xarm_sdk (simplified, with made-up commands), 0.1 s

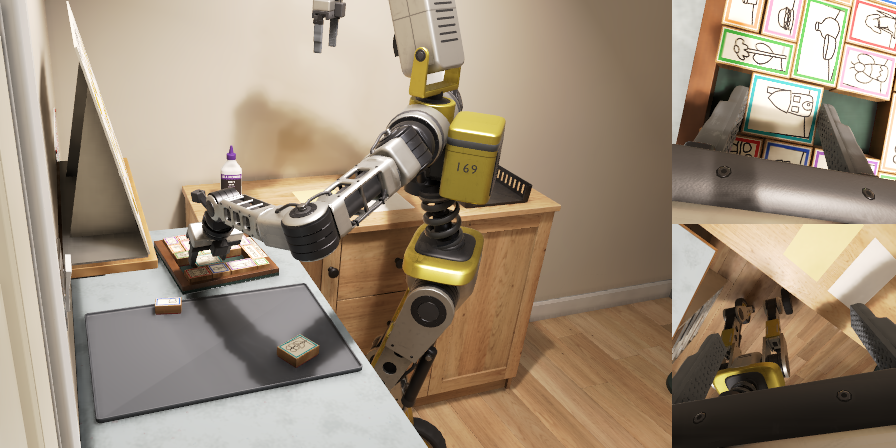R 387 -253 451, 0 0 -100, 0 -100 0, 110. L 461 271 40, 39 -36 -85, -68 -74 0, 61. Base. Camera -180 1444 756, 25 -87 -42, -95 -31 7
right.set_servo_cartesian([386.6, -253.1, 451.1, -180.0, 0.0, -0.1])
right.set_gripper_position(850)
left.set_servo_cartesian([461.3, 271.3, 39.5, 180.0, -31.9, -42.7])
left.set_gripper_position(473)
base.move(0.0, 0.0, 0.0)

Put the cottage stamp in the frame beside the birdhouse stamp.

left.set_servo_cartesian([461.1, 271.1, 39.8, 180.0, -31.9, -42.7])
left.set_gripper_position(589)
